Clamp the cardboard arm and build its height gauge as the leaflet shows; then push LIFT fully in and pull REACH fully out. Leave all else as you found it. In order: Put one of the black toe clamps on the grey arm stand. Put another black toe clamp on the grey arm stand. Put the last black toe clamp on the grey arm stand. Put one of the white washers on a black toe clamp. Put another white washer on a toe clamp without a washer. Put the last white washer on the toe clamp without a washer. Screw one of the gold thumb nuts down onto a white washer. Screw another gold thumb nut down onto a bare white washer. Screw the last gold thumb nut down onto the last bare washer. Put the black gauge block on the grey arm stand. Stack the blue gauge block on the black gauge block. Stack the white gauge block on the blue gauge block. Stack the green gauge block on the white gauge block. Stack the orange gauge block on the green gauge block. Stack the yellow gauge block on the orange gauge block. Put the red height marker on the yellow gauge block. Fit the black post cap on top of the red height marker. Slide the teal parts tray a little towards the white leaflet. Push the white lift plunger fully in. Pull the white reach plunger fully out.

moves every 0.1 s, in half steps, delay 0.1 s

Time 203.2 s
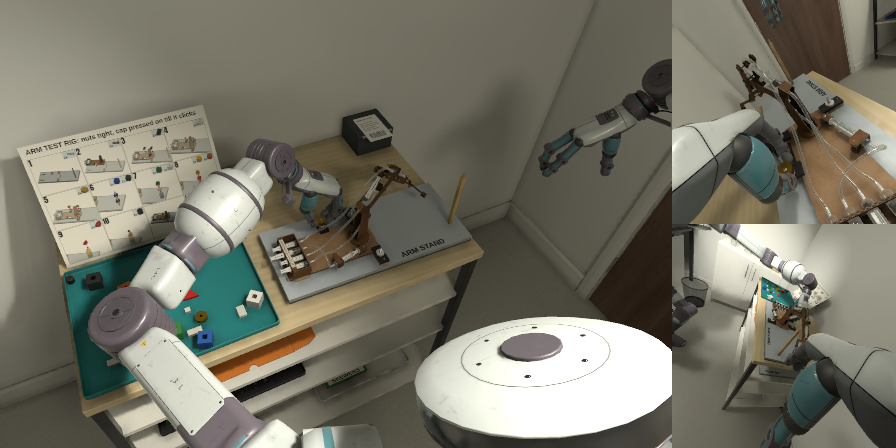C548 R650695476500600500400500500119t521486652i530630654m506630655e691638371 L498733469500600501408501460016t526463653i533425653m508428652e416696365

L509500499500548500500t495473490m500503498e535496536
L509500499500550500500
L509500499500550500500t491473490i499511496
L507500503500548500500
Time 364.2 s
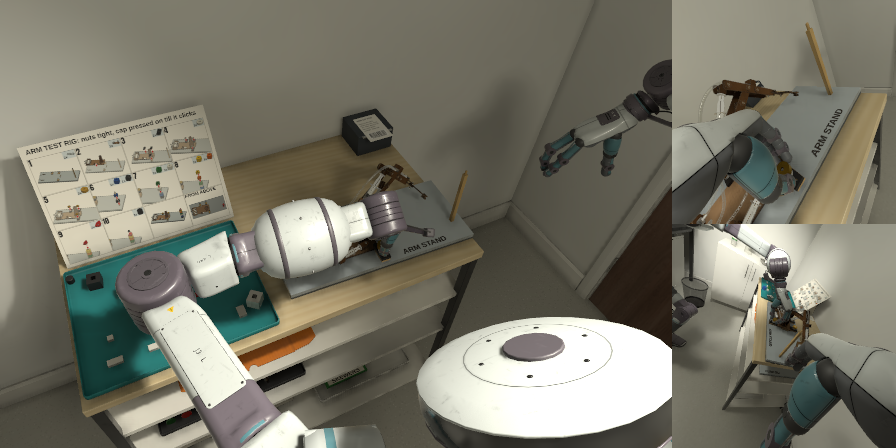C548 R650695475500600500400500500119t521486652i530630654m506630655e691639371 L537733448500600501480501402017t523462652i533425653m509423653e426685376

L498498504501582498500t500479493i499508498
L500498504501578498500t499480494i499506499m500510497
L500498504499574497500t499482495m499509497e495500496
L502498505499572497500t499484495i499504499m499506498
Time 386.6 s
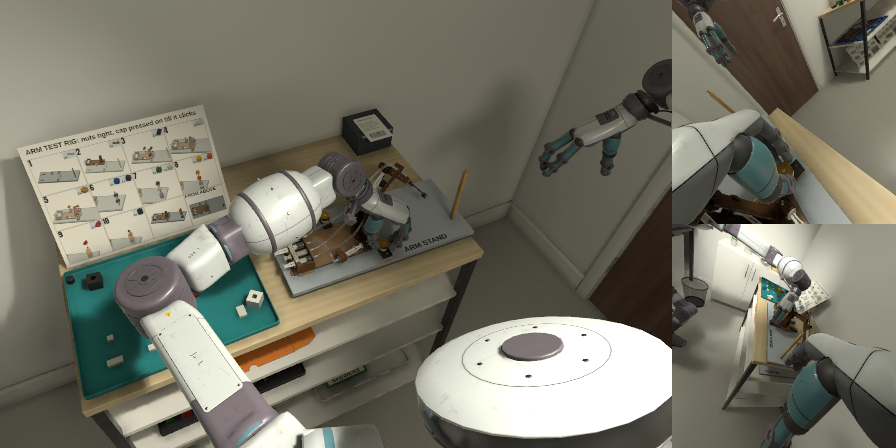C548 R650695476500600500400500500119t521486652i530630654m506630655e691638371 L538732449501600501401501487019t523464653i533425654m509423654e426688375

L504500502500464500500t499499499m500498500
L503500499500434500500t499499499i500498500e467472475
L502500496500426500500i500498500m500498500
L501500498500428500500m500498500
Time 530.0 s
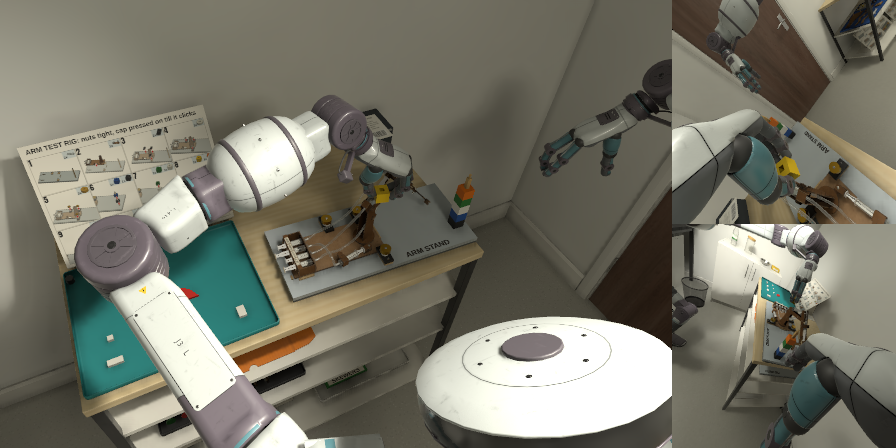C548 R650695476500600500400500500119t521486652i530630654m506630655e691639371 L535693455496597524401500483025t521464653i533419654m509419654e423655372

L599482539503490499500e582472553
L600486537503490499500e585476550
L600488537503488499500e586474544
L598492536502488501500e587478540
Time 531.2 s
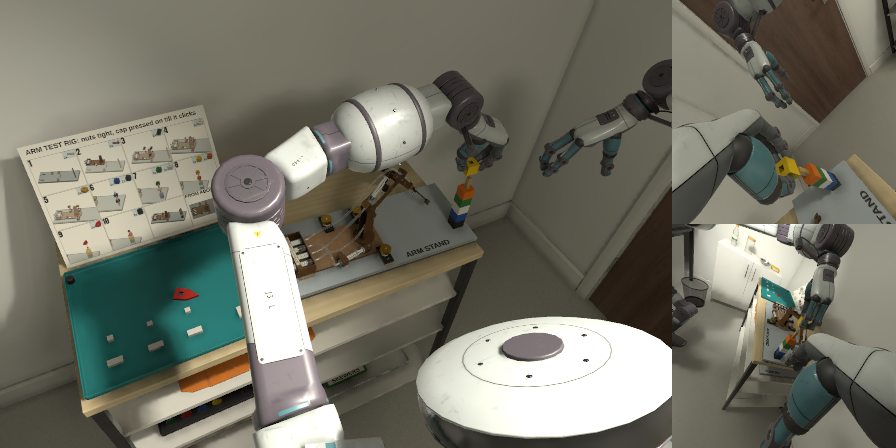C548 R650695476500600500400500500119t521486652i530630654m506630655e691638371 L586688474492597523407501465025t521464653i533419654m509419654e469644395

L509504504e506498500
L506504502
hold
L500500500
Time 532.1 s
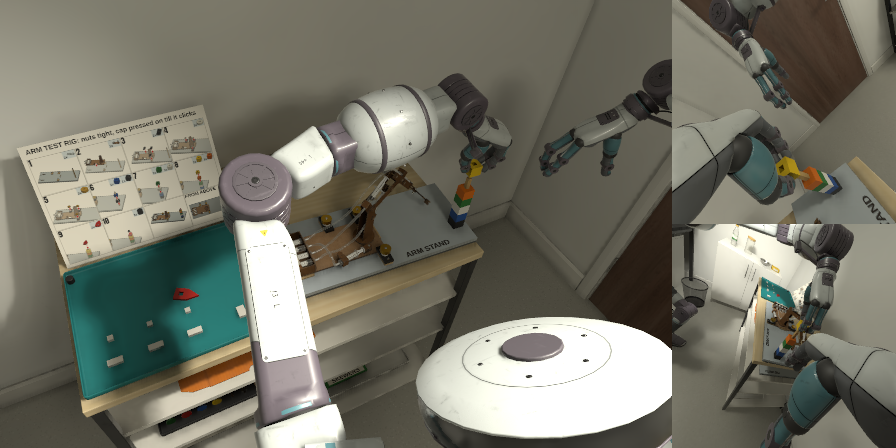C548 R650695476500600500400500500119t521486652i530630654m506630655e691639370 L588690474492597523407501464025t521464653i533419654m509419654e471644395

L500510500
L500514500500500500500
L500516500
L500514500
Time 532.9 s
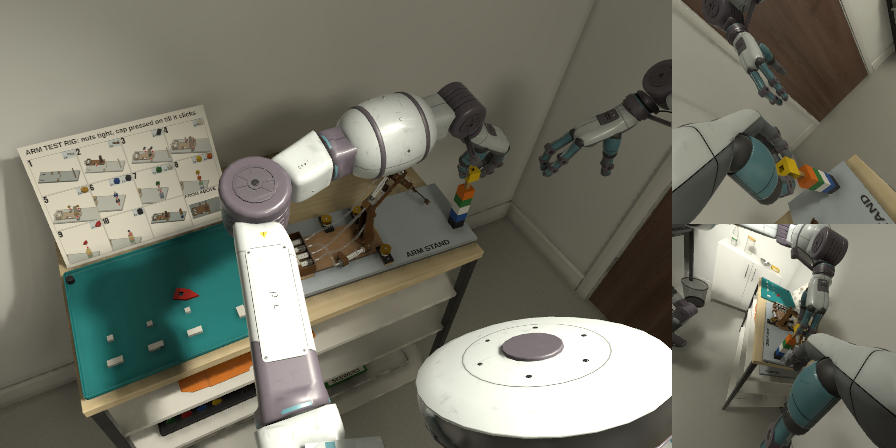C548 R650695476500600500400500500119t521486652i530630654m506630655e691639371 L588694474492597523407501463025t521464653i533419654m509419654e471646396

hold
L500502500
hold
hold
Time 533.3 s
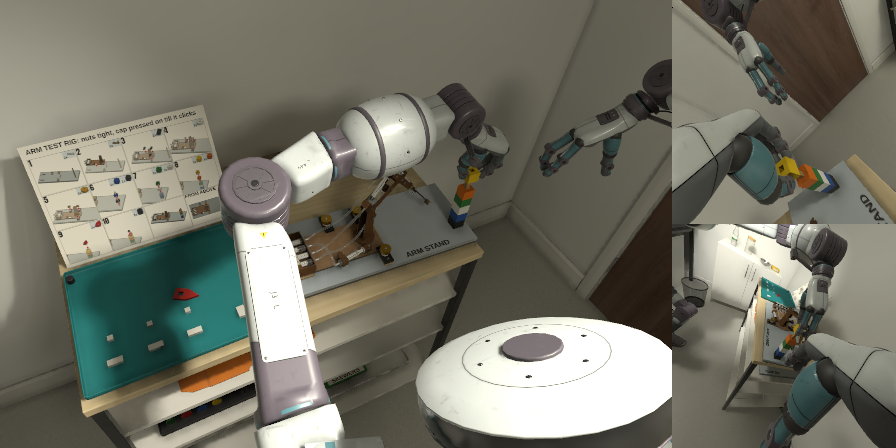C548 R650695475500600500400500500119t521486652i530630654m506630655e691639371 L588695474491597523407501463025t521465653i533419654m509419654e470646396

L500512500
L500524500
L500530500
L500526500e497508501
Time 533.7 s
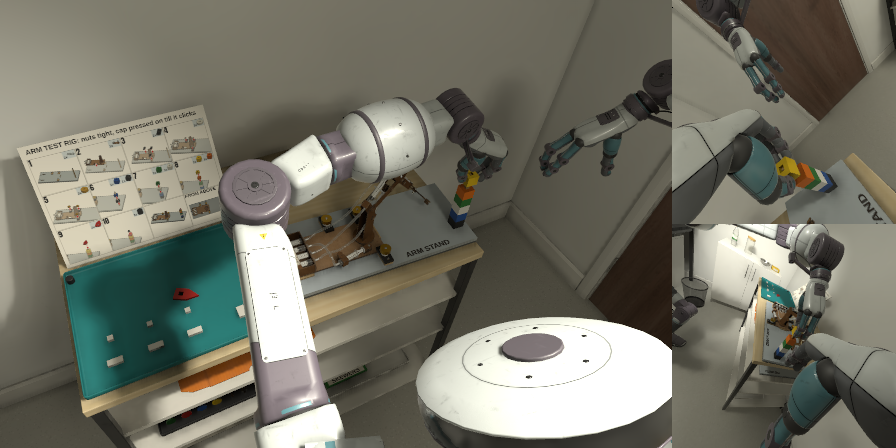C548 R650695475500600500400500500119t521486652i530630654m506630655e691639370 L588698474491597523407500463025t521465653i533419654m509419654e470648396

L500520500e498500499
L500512500t501490498i500505499m499505498e500500500
L500508500t500497500i500502500m500502500e500502500
Lt500501500i500499500m500499500e499504502
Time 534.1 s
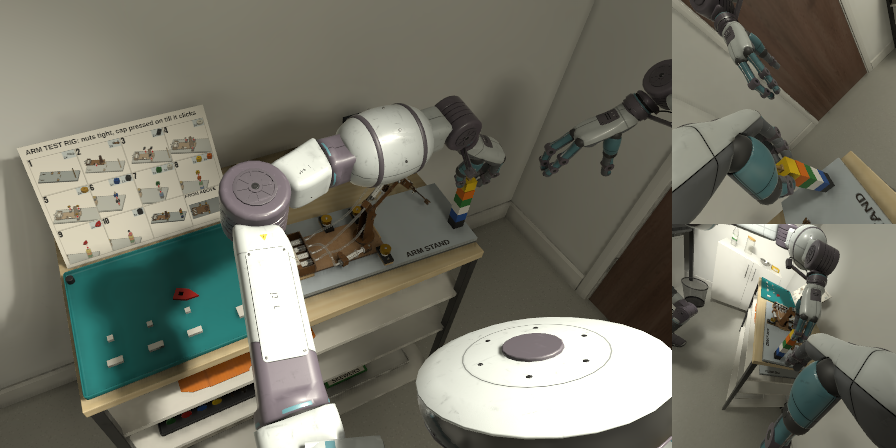C548 R650695475500600500400500500119t521486652i530630654m506630655e691638371 L588702474491597523407501463025t521465653i533419654m509419654e470649396

hold
Li500499500m500499500
Lt500500499i500499500m500499500
Lt500503500i500497500m500497500
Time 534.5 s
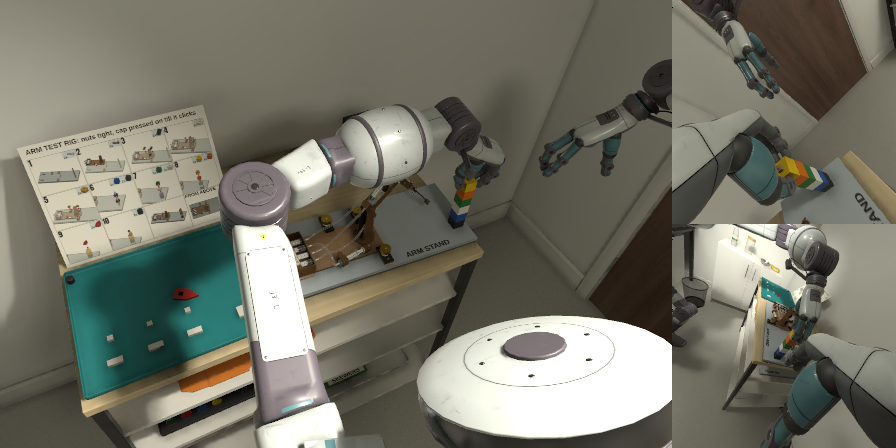C548 R650695475500600500400500500119t521486652i530630654m506630655e691638371 L587703474492597523407501463029t521467653i533417655m509418655e470649396

Lt500504500i500495500m500495500
Li500497500
hold
hold
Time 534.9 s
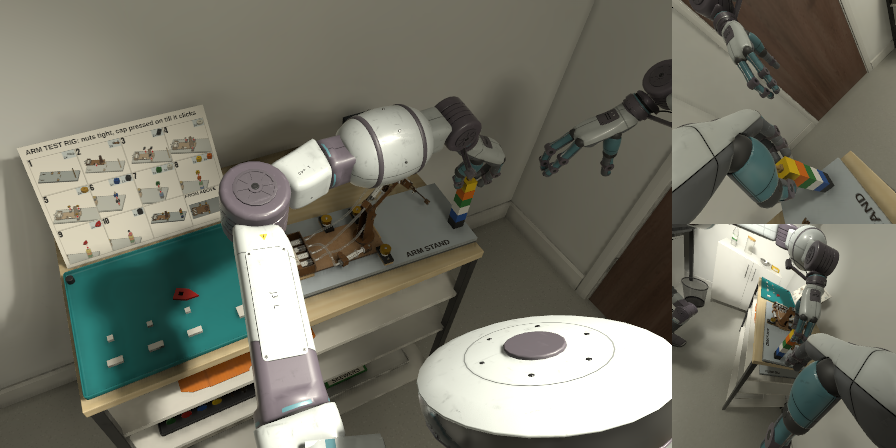C548 R650695476500600500400500500119t521486652i530630654m506630655e691638371 L588702474492597523407501463037t521470653i533413655m509413655e470649396

Lt500501500
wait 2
L502478501
L498456499i500499500
L484444496
L470444490e474472485
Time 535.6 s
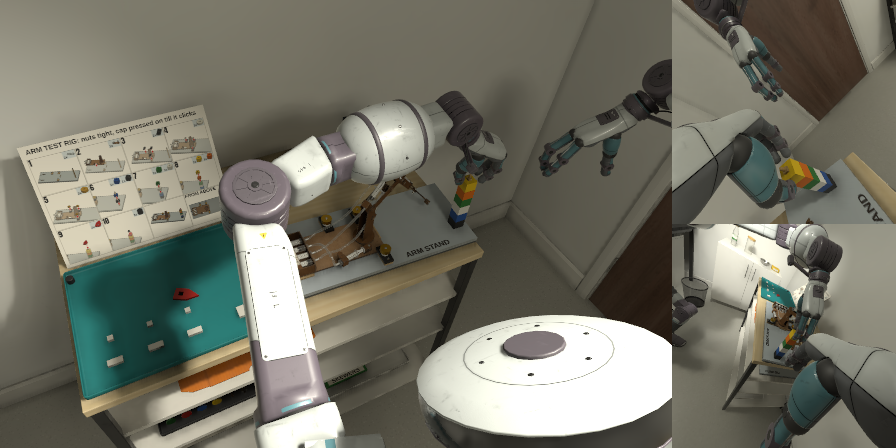C548 R650695476500600500400500500119t521486652i530630654m506630655e691638371 L587698474491597523407501463037t521471653i533413655m509413655e470648396

L454454485e460476481
L442466483e448486479
L439482479e445492477
L441496480e445500477
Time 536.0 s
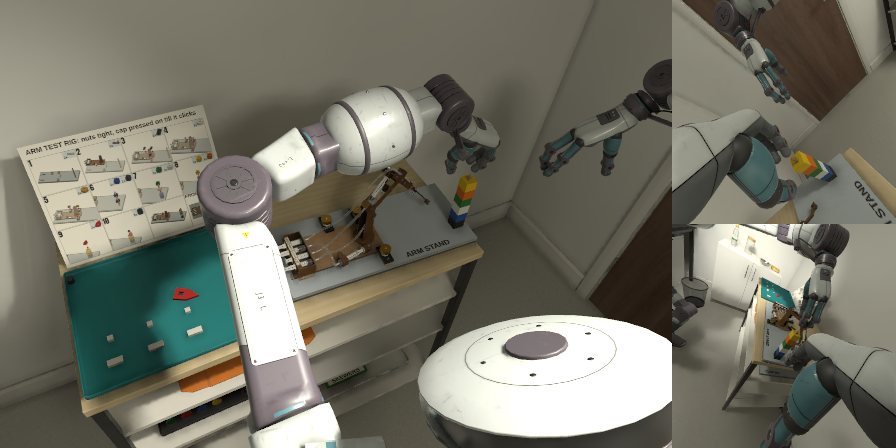C548 R650695476500600500400500500119t521486652i530630654m506630655e691637370 L578688471492597524407501463038t521471653i533412655m509413655e462643392

L450504484e452504480
L458506487e461506484
L468508489e472506489
L476508490e477502488
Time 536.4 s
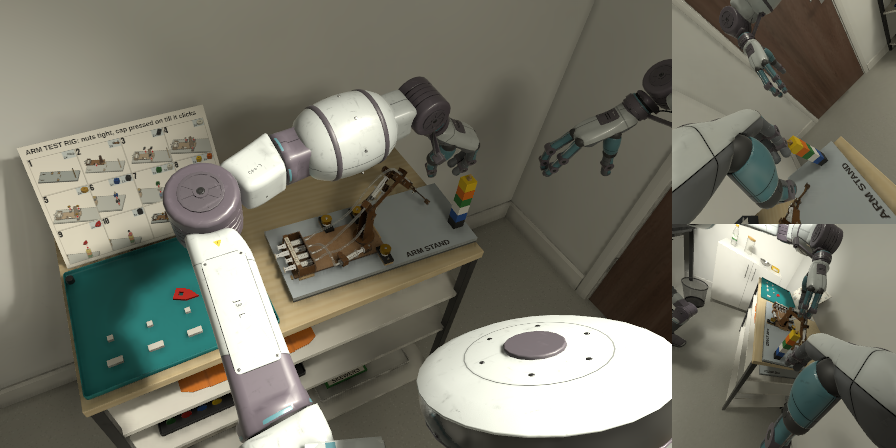C548 R650695476500600500400500500119t521486652i530630654m506630655e691638370 L567688468492597524407501463038t521471653i533412655m509413655e451643388

L483508493
L488506497
L492502499
hold
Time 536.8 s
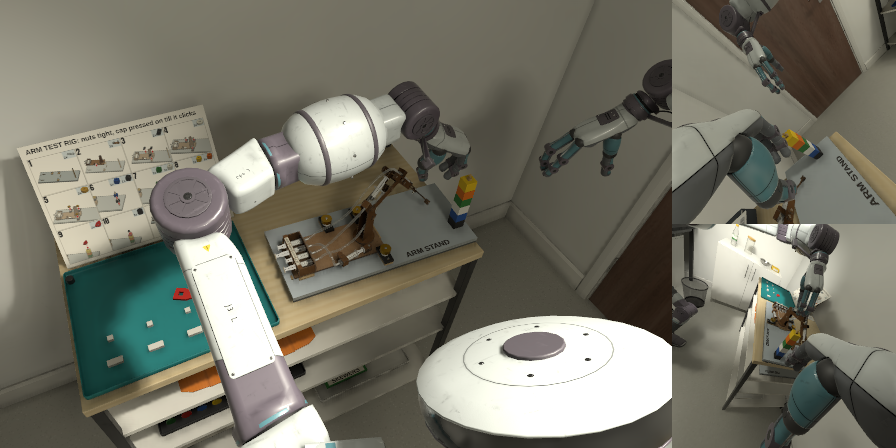C548 R650695476500600500400500500119t521486652i530630654m506630655e691638370 L563689466492597523407501463038t521471653i533412655m509413655e447644386

L498500499
hold
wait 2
Lt500505501i499494501m499505497
Lt500517503i496481503m498521484
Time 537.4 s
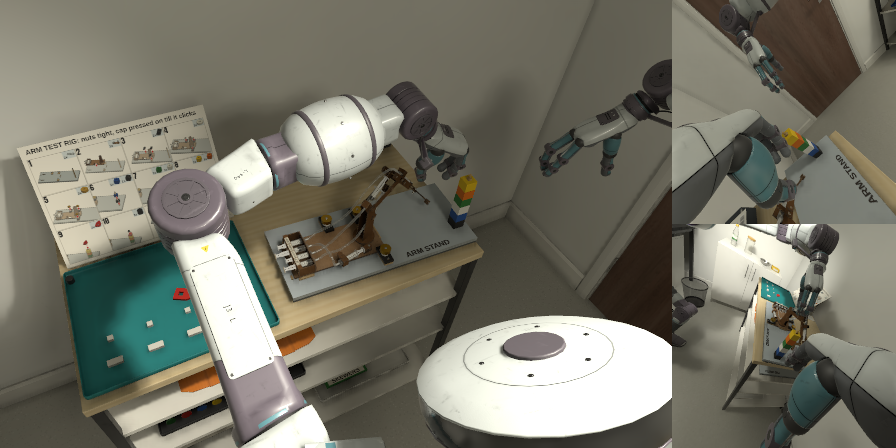C548 R650695476500600500400500500119t521486652i530630654m506630655e691638370 L562689466492597523407501463038t521471653i533412655m509413655e446644386

Lt500528502i495468501m498532460
Lt501536498i493467497m500524454
Lt501527496i493477495m501511463
Li493489497m501502477
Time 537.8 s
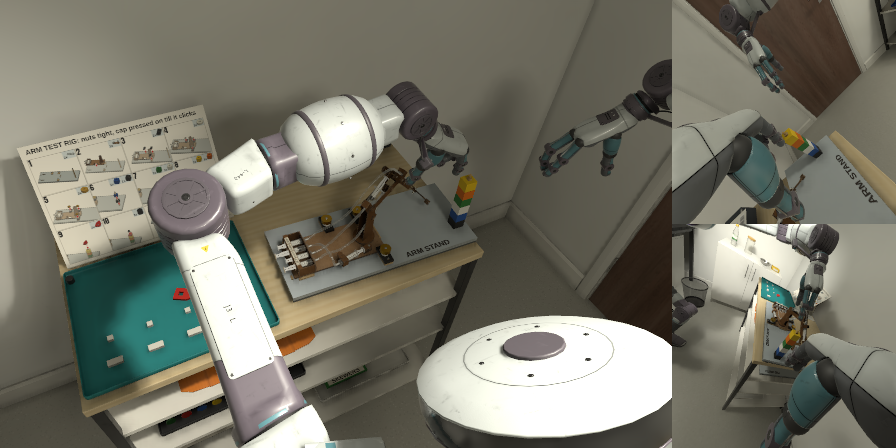C548 R650695476500600500400500500119t521486652i530630654m506630655e691638370 L562689466492597523407501463073t522504654i527377655m507444610e446644386

hold
Lm500501493
hold
hold
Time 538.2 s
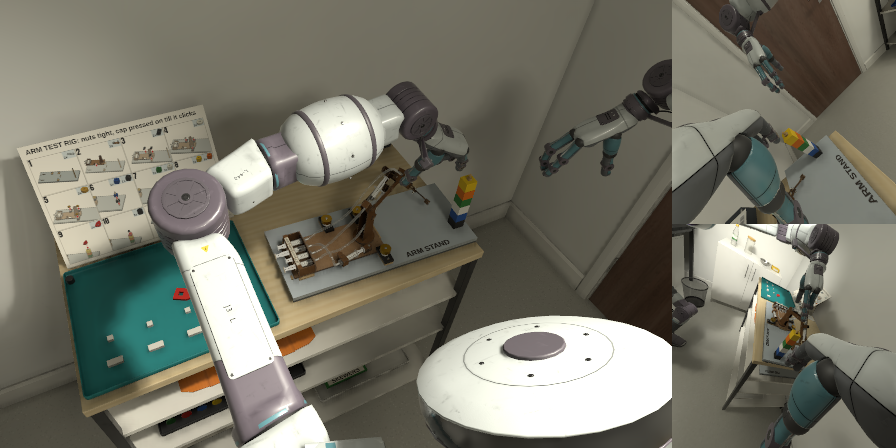C548 R650695476500600500400500500119t521486652i530630654m506630655e691638370 L562689466492597523407501463085t522514652i521371653m508446593e446644386

L475502492500494500500t500494502i500508502
L447502482498488499500t500490502i500511502
L422502474496484498500t500488501i500513501e435494458
L407506468496482498500t500488500i500511500e426498450
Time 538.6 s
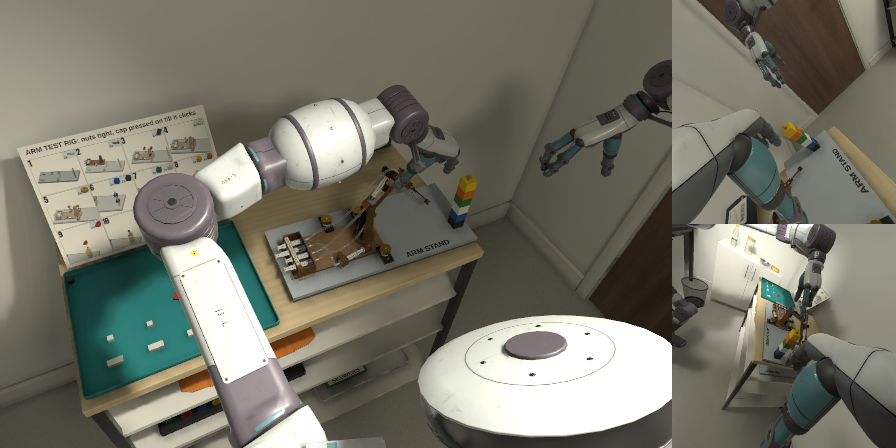C548 R650695476500600500400500500119t521486652i530630654m506630655e691638370 L555690463491597522409501458073t522506654i521380655m508446593e442644383

L401510468494480498500t499491499i500510500e421504444
L403514468494480498500t499491500i500510500e425504441
L405516469494480498500t500491500i500511495e429510441
L405518469494478498500t500491497i501511489e431512437
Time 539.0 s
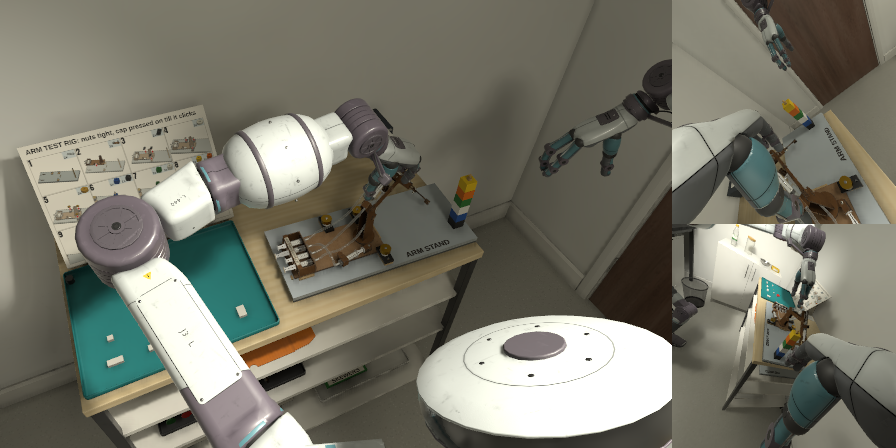C548 R650695476500600500400500500119t521486652i530630654m506630655e691638370 L533692456490598518417501445054t521494653i522393654m508446593e425645371

L403520468496478498500t501490490i502510484e435516437
L403518468496480498500t502490485i503509486e437516433
L405524469494480498500t502491484i501503492e439520432
L405526469494480498500i501503497e446520432
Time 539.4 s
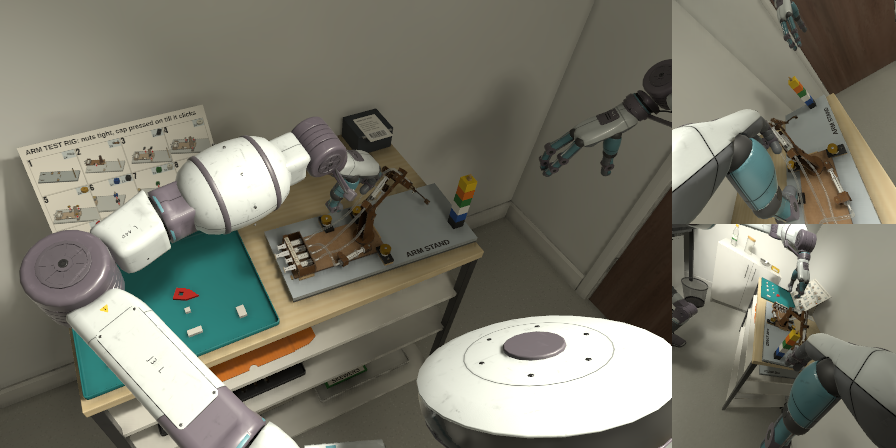C548 R650695476500600500400500500119t521486652i530630654m506630655e691638370 L512697449490599513427501432033t523480642i524408637m508446593e410648356

L406528470496480498500t500494494i500502499e447520428
L406526470497480497500t500497500i500503499m500500499e451520426
L405530469497478497500t500501500i500501500m500499500
L405530467496478498500t500499499
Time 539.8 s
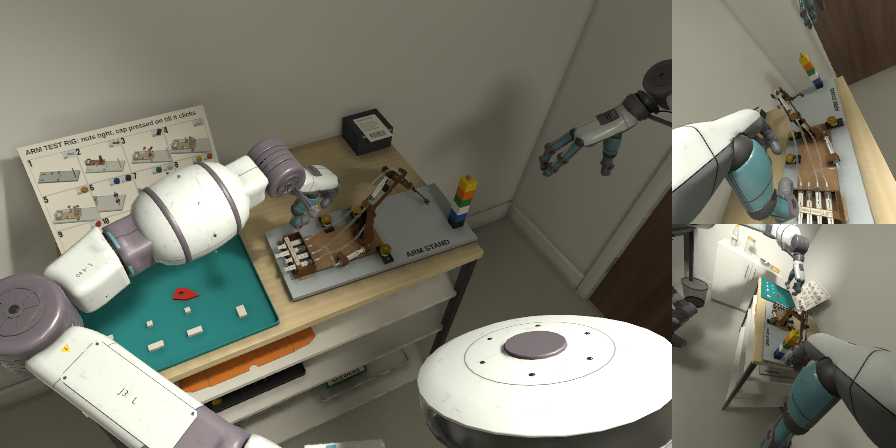C548 R650695476500600500400500500119t521486652i530630654m506630655e691637370 L491703442491599510438502422026t524474635i525410635m508446592e398653340

L406532470496480498500t501497500i501505499m500500499
L408534471497480497500t500500499i500500499m500500501
L406536470497480497500t500499499i500500499e472522426
L407536468497480497500t500500499i500497500
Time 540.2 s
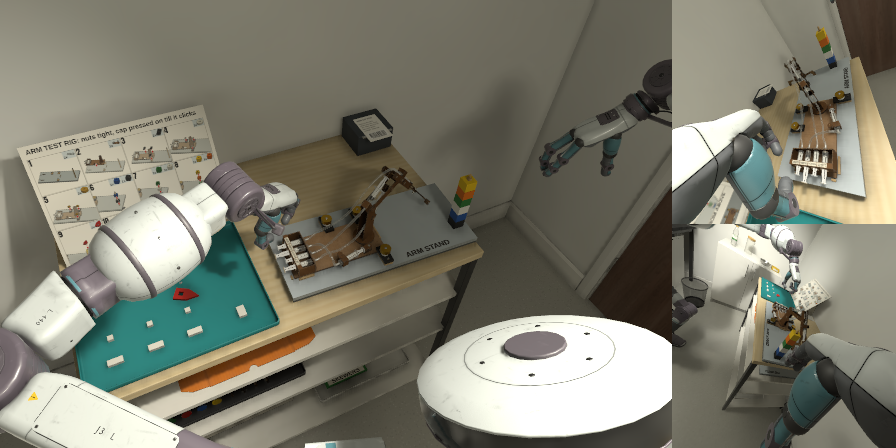C548 R650695476500600500400500500119t521486652i530630654m506630655e691638370 L470710435492599506451502413024t524474634i525412634m508446592e389660324

L409536469497478497500i500499501
L409540469497478497500
L410542472497480497500
L410544472497480497500
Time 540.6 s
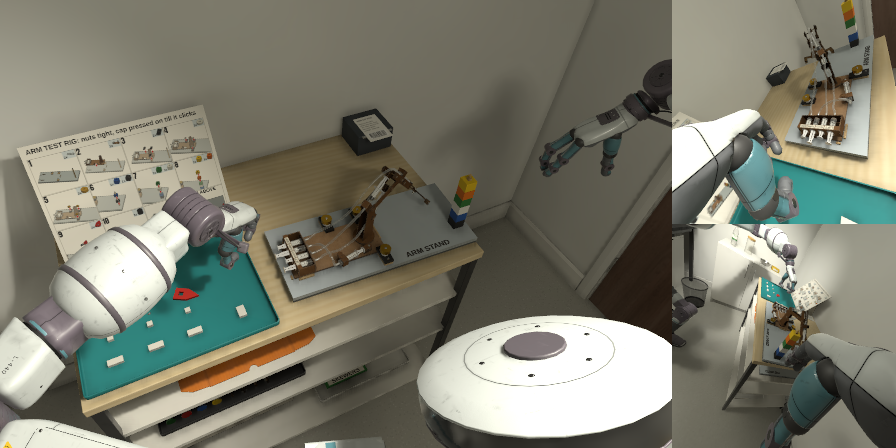C548 R650695476500600500400500500119t521486652i530630654m506630655e691638370 L450719428495600503466501406025t524473633i525410635m508445593e384666307

L415544471499480497500
L418544473499480497500
L427540477499482497500
L439538479499486497500
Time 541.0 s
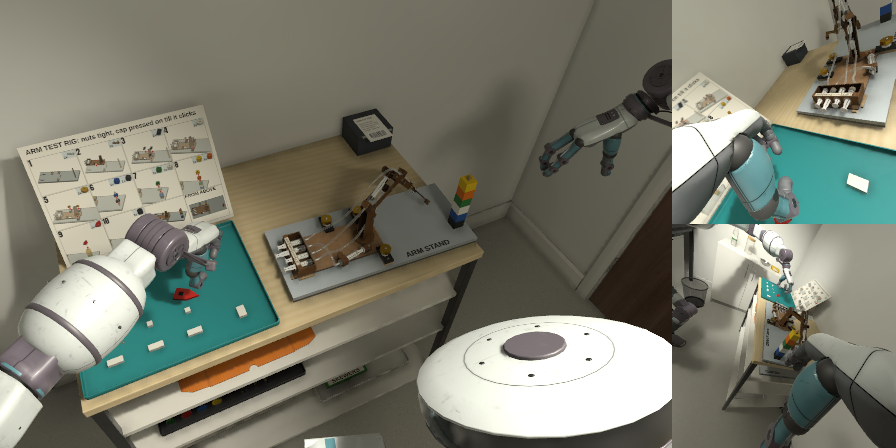C548 R650695475500600500400500500119t521486652i530630654m506630655e691638371 L432728422498600501480501402025t524473633i525411635m508445593e382672293

L450532484501488498500
L458528487501490498500
L468524489500492500500
L476520490500494500500
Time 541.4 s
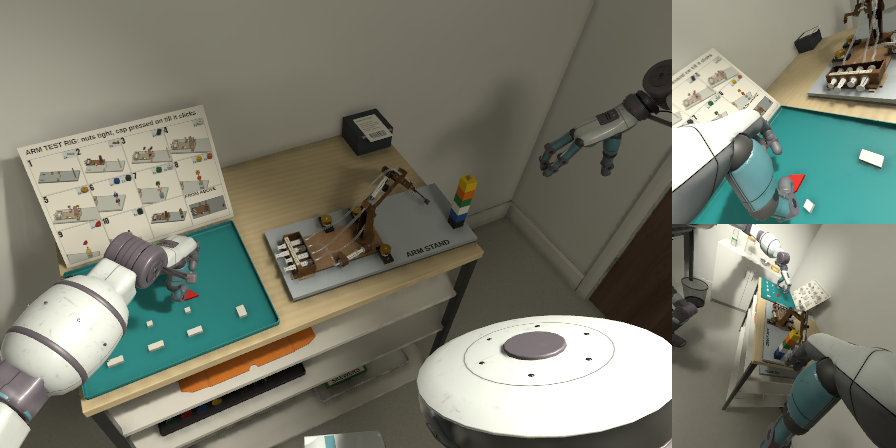C548 R650695476500600500400500500119t521486652i530630654m506630655e691638370 L421735419499600501489501401025t524473633i525411635m508445593e382674285

L483514495500494500500
L488510497
L494506498
L496502498
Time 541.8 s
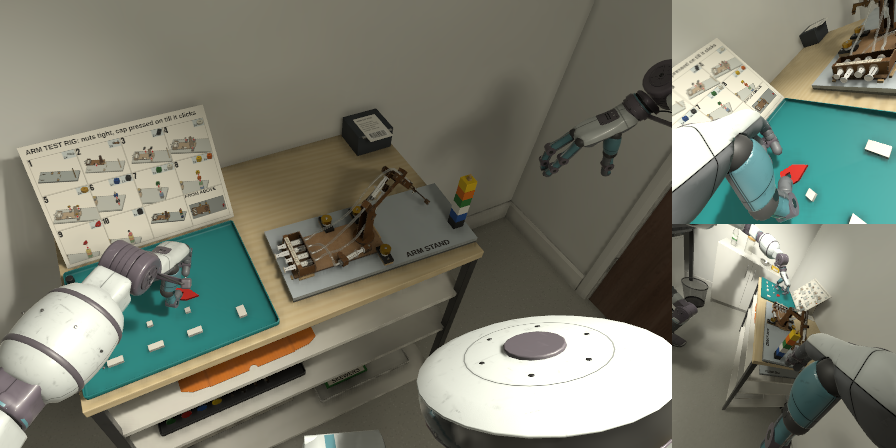C548 R650695476500600500400500500119t521486652i530630654m506630655e691638370 L418738418500600501492501400025t524473633i525411635m508445593e382674282

hold
hold
hold
L500516500
L500532500
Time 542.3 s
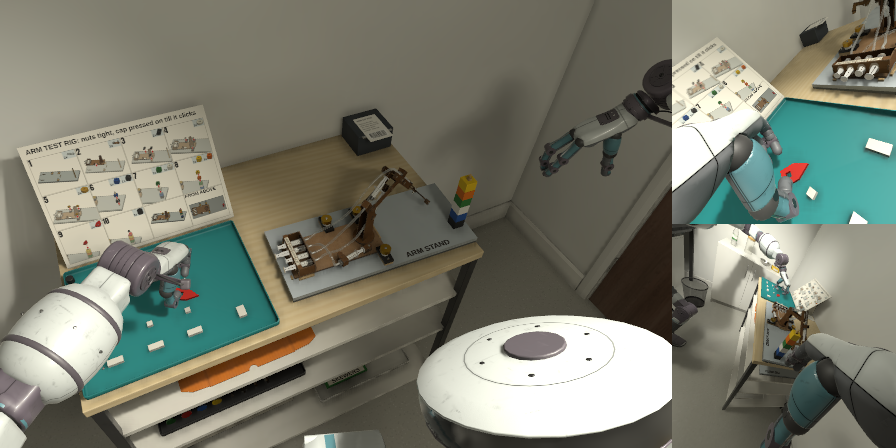C548 R650695476500600500400500500119t521486652i530630654m506630655e691638370 L418738418499600501492501400025t524473633i525411635m508445593e382674282

L499536502
L499530502
L500522500
L501516498
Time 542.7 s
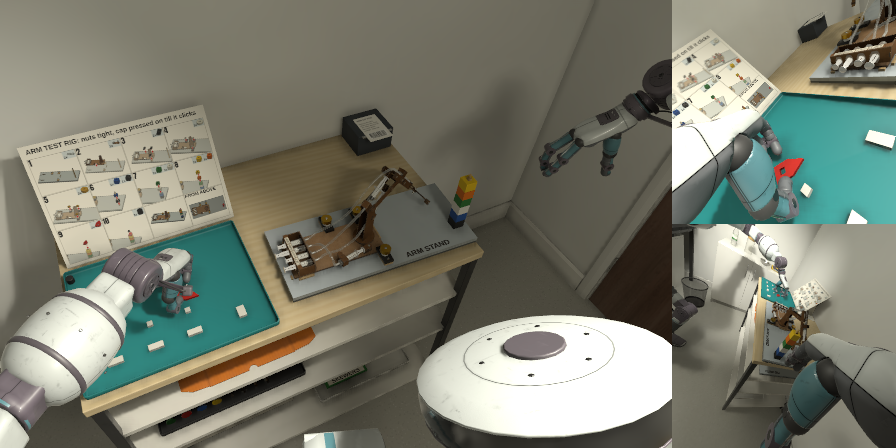C548 R650695476500600500400500500119t521486652i530630654m506630655e691638370 L418745418499600501492501400025t524473633i525411635m508445593e382675283

hold
L500502500
Lt500498500i500502500
Lt500495500i500505500
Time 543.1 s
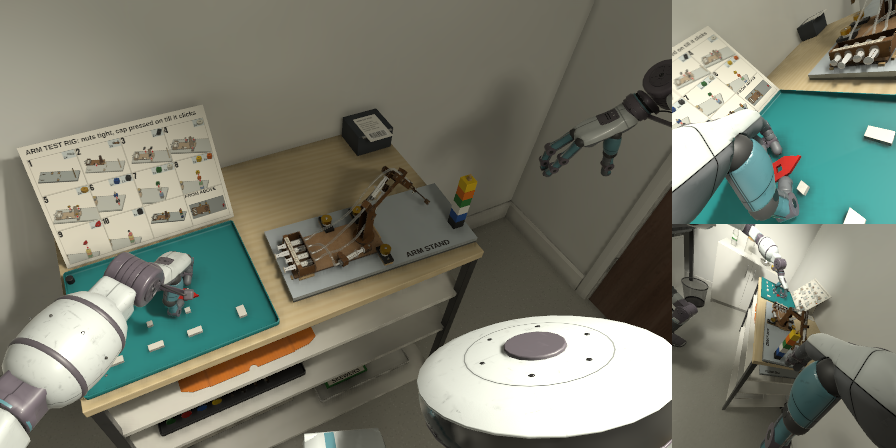C548 R650695475500600500400500500119t521486652i530630654m506630655e691638370 L418747418499600501492501400025t524473633i525411635m508445593e382675283

hold
Li501505500
Lt500498500i501505500
Li501505500
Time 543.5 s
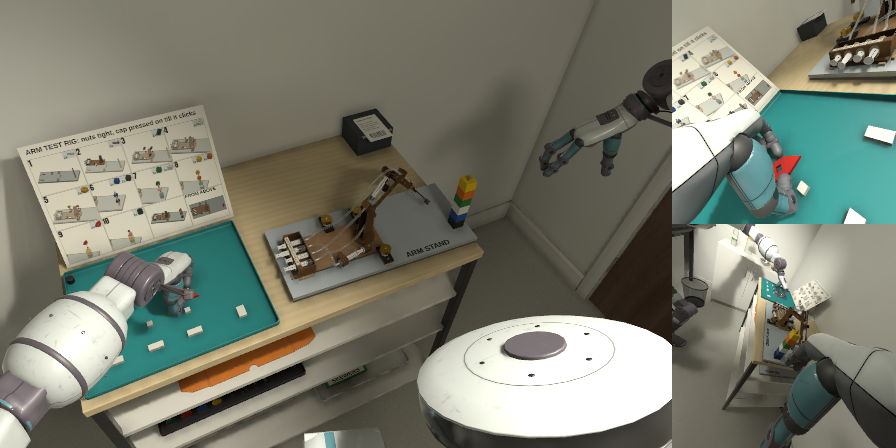C548 R650695476500600500400500500119t521486652i530630654m506630655e691638370 L418747418499600501492501400017t524468633i526416635m508445593e382675283

Lt500498500i500505500
Lt500497500i500505500
Lt500497500i500505500
Lt500500499i500501499m500500499
Lt500498498i500503498m500500497
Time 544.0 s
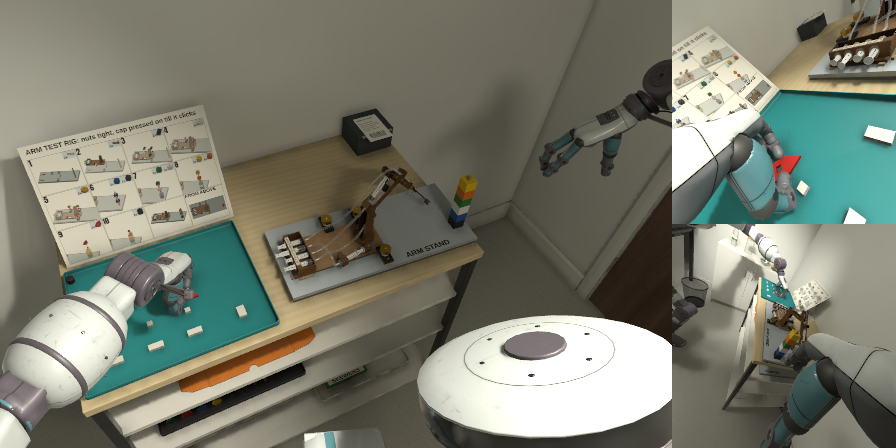C548 R650695476500600500400500500119t521486652i530630654m506630655e691638370 L418747418499600501492501400012t524466634i526421636m508445593e382675283

Lm500501496
Lt500496499i500503499m500500496
Li501504499m501500496
Lt500496499i501505499m501500496
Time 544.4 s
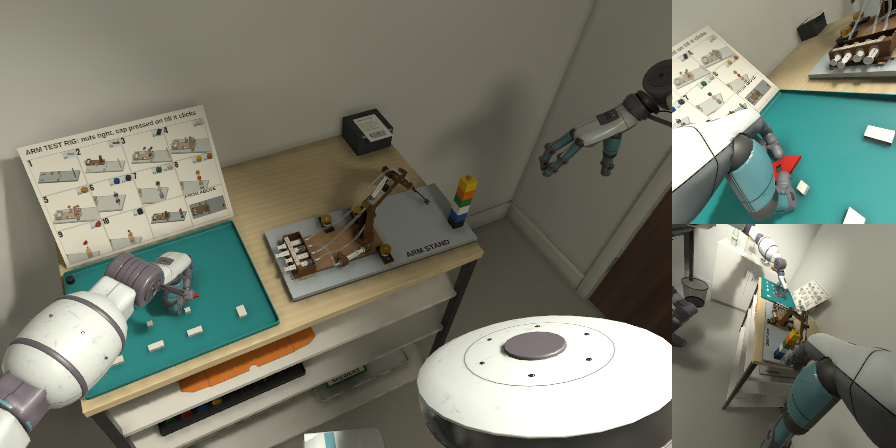C548 R650695475500600500400500500119t521486652i530630654m506630655e691638371 L418747418499600501492501400012t524466633i526421635m508446589e382675283

L500496500t500495498i501506498m500500496
L500490500
L499484502t500493497i501507497m500499497
L500480500
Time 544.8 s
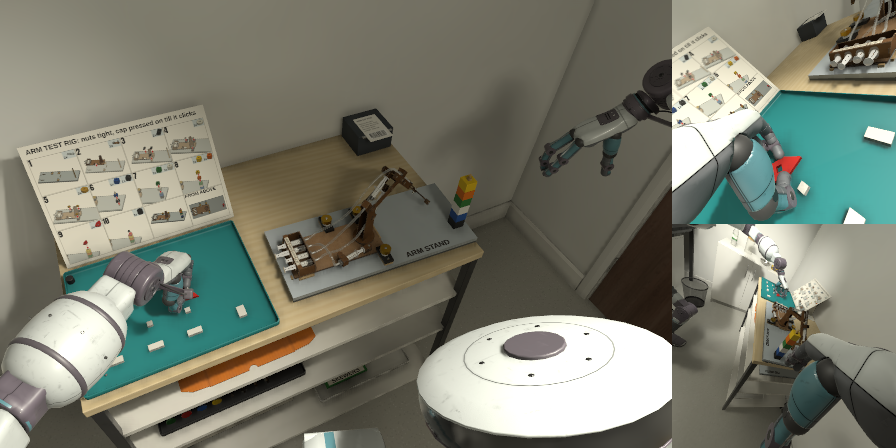C548 R650695476500600500400500500119t521486652i530630654m506630655e691638370 L418746418499600501492501400012t524465633i526421635m509446585e382675283

L500478500t501492497i502509496m500499497
L500476500
L500476500m500500497
L500480500
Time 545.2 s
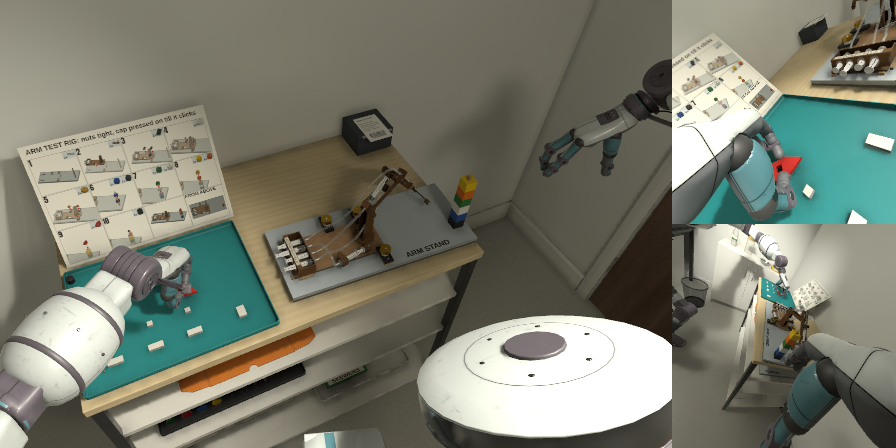C548 R650695476500600500400500500119t521486652i530630654m506630655e691638370 L418741418499600501492501400012t524465634i527421635m509444581e382675282

L499488502
hold
L500500500
hold
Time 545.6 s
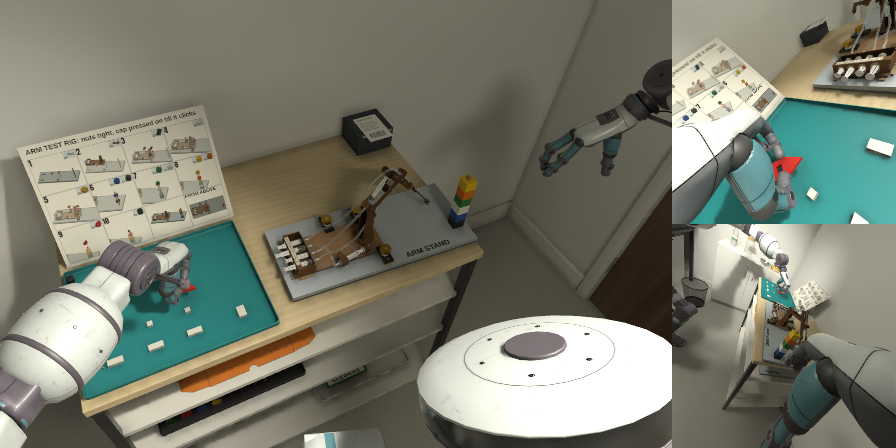C548 R650695476500600500400500500119t521486652i530630654m506630655e691638370 L418738418499600501492501400012t524465634i527421635m509445580e382674282

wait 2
L499502502499486497500
L497504501499472497500
L498504499501464498500
L500504500501462498500
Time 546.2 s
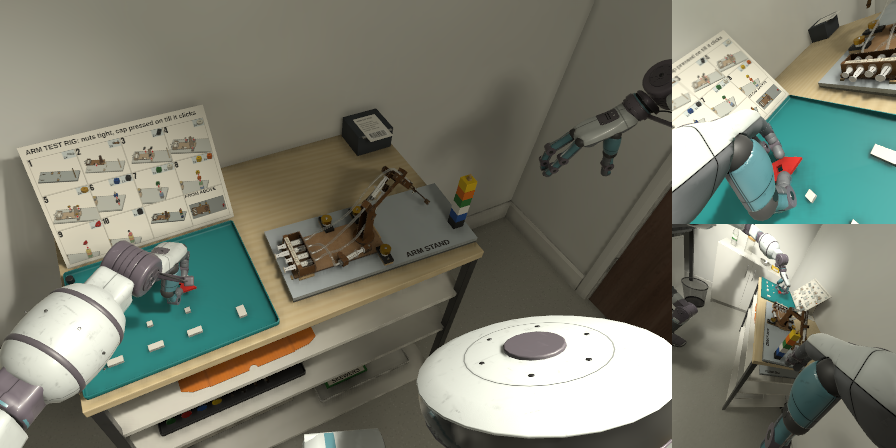C548 R650695476500600500400500500119t521486652i530630654m506630655e691638370 L418739418501600501502501400012t524465634i527421635m509445580e382675283

L499504502500462500500
L499504502500464500500
L500506500501464498500
L500506500501462498500
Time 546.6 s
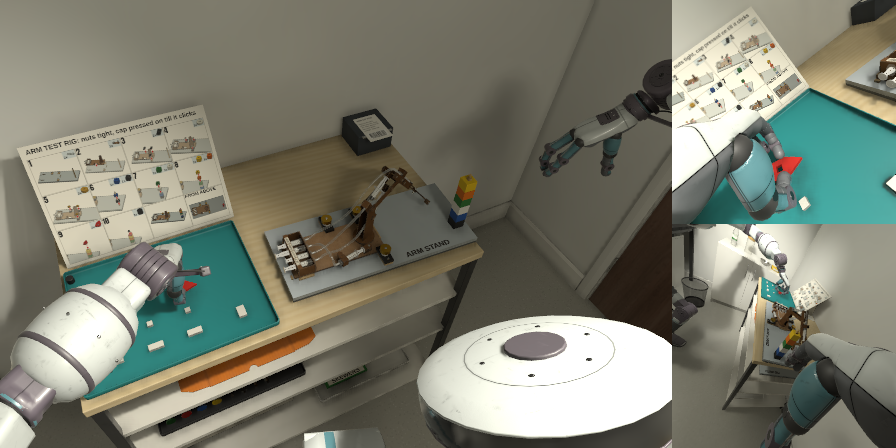C548 R650695476500600500400500500119t521486652i530630654m506630655e691638370 L417740418502600501530501405012t524465634i527421635m509445580e382675285

L500504500500462500500
L500504500500464500500
L499504502500464500500
L499506502500464500500
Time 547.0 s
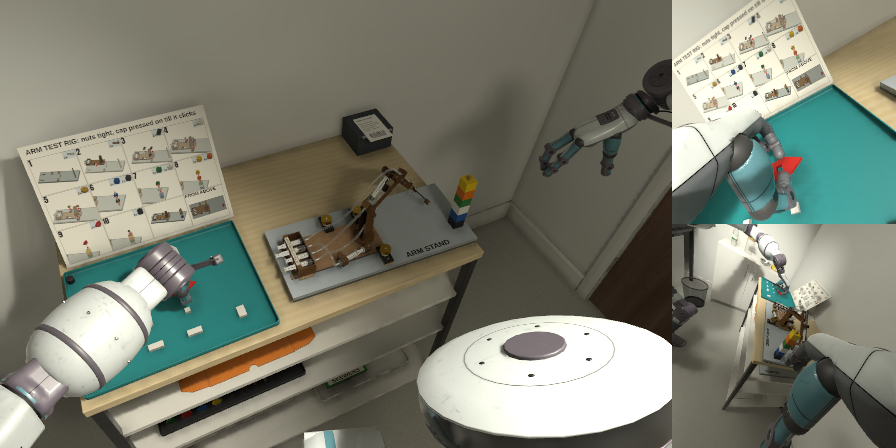C548 R650695476500600500400500500119t521486652i530630654m506630655e691638370 L417741418504600503556500417012t524465634i527421635m509445580e382675289

L500506500500468500500
L500504500500472500500
L500502500500476500500e501492524
L500502500500480500500
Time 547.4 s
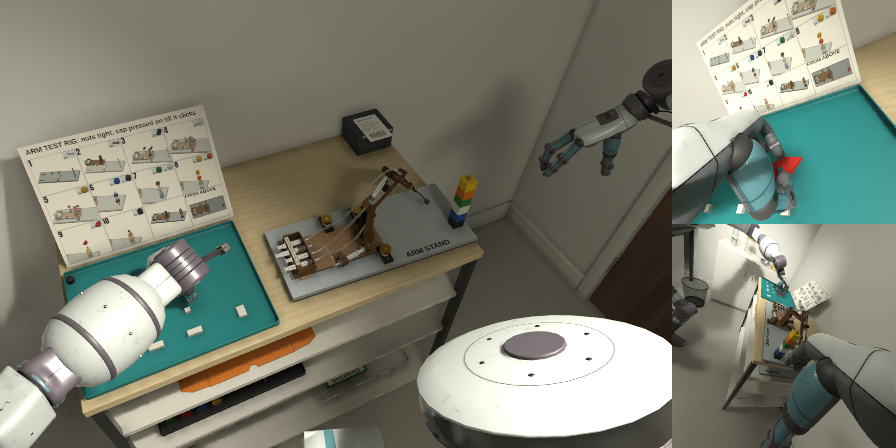C548 R650695476500600500400500500119t521486652i530630654m506630655e691638371 L417742418504600504575500434012t524466634i527421635m509445580e382675295

L500500500500484500500
L500504500498488499500
L500502500498492499500
L500502500499494502500
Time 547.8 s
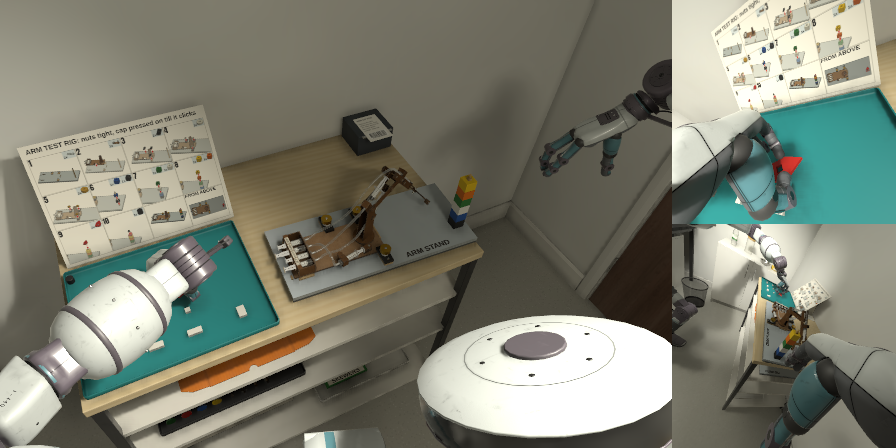C548 R650695476500600500400500500119t521486652i530630654m506630655e691638370 L417742418504600505583499444012t524466634i527421635m509445580e383674298

hold
L502500501500498500500
hold
L500500500
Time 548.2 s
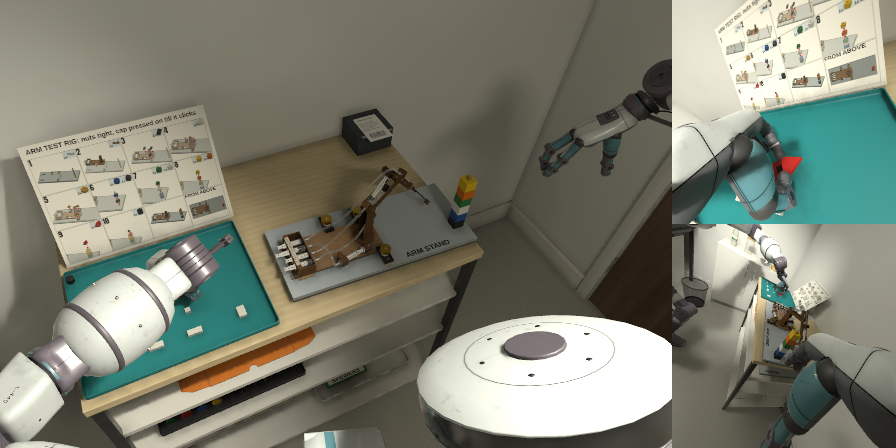C548 R650695476500600500400500500119t521486652i530630654m506630655e691638371 L417742418504600505585500447012t524466634i527421635m509445580e383674300

Lt502491496i501509496m500499499
hold
hold
L500512500
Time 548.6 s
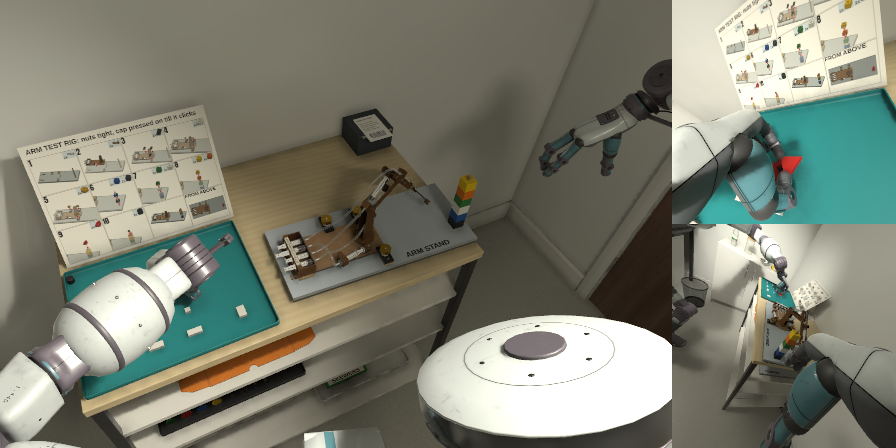C548 R650695476500600500400500500119t521486652i530630654m506630655e691638370 L417742418504600505585500447012t525466634i527421635m509444579e383674300

L500524500
L500524500
L500514500t501493497i501507497
L500506500t500498499i500502499
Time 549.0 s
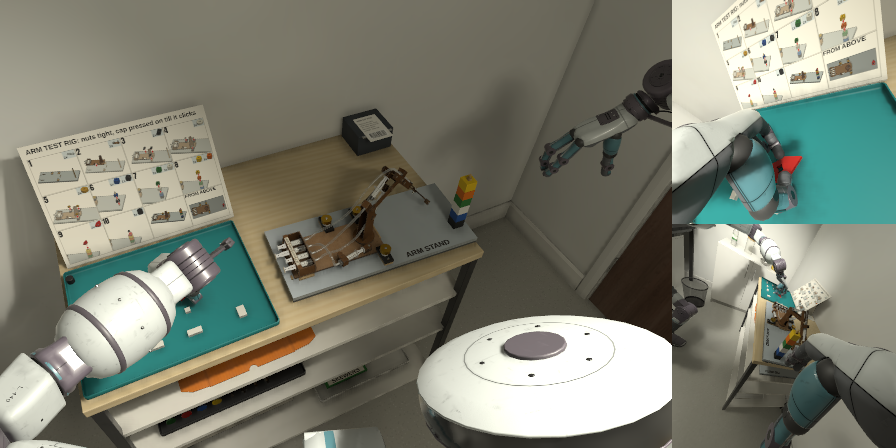C548 R650695476500600500400500500119t521486652i530630654m506630655e691638370 L417746418504600505585499447013t525466634i527421635m509444579e383675300

Lt500501500i500499500
hold
Lt500502500i500499500
Li500498500
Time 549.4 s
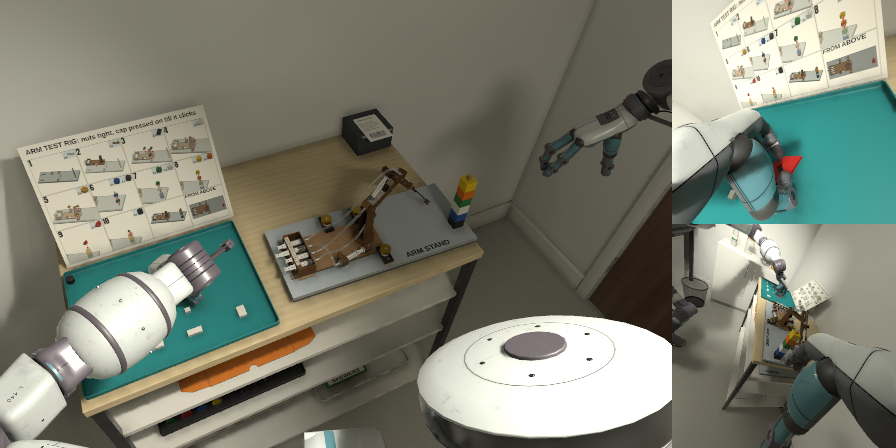C548 R650695476500600500400500500119t521486652i530630654m506630655e691638370 L417747419504600505585500447015t526467634i527420635m509444579e383675300

Lt500503500i500496500
Lt500506501i499492500m500501505
Lt499507501i498492500m500500507
Lt499504500m500500507
Lt499501499m500500507
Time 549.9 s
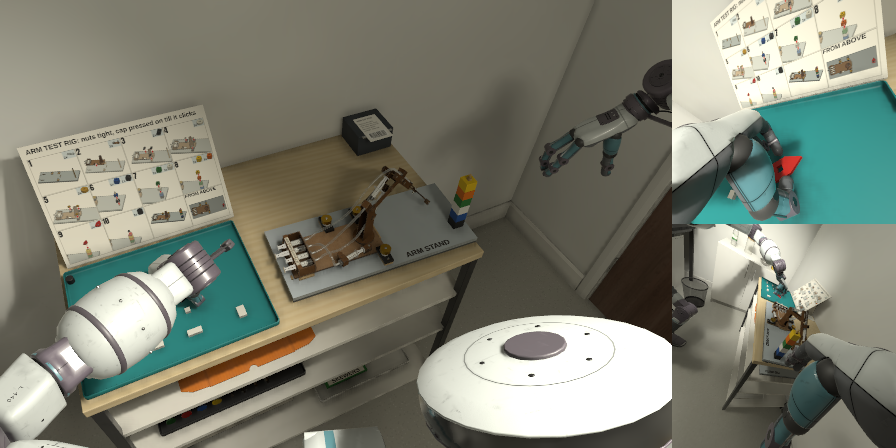C548 R650695476500600500400500500119t521486652i530630654m506630655e691638370 L417747418504600505585500447025t525474634i525412635m509444584e383675300

Lm500501506
Lm500501505
Lm500501504
hold
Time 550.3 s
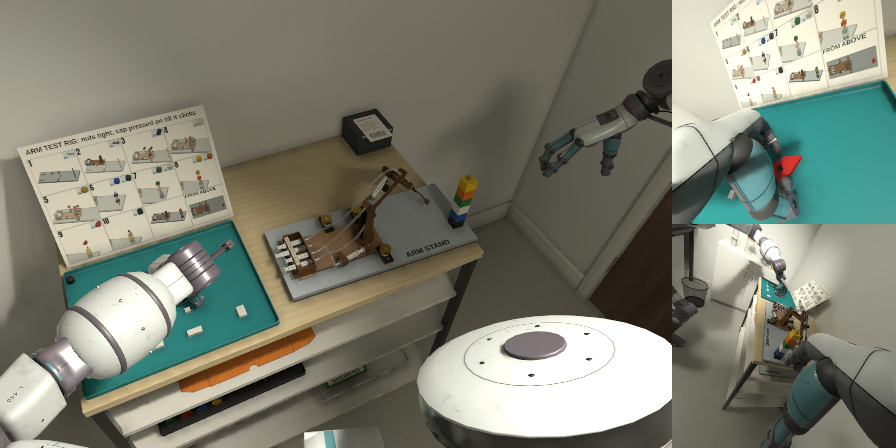C548 R650695476500600500400500500119t521486652i530630654m506630655e691638370 L417747418504600505585500447025t524474633i525411635m509445591e383675300

hold
L500490500
L500478500
L500472500
L500472500500502500500
